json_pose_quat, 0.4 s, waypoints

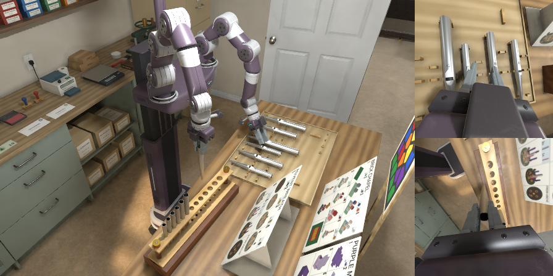R 343 -343 356, -4 4 -100, 98 -20 -5, 21. L 452 119 108, 58 -25 -77, -25 -96 12, 32. Base. Camera 810 -1109 1147, -38 67 -63, 87 49 0
{"right": {"position": [0.343, -0.343, 0.356], "rotation": [0.031, -0.776, -0.630, 0.003], "gripper": 0.021}, "left": {"position": [0.452, 0.119, 0.108], "rotation": [0.097, 0.936, -0.101, 0.323], "gripper": 0.032}, "base": [0.000, 0.000, 0.000]}

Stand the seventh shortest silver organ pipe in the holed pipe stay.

{"right": {"position": [0.365, -0.461, 0.346], "rotation": [-0.026, -0.682, -0.730, 0.021], "gripper": 0.009}, "left": {"position": [0.473, 0.154, 0.071], "rotation": [0.000, 0.977, 0.004, 0.214]}}
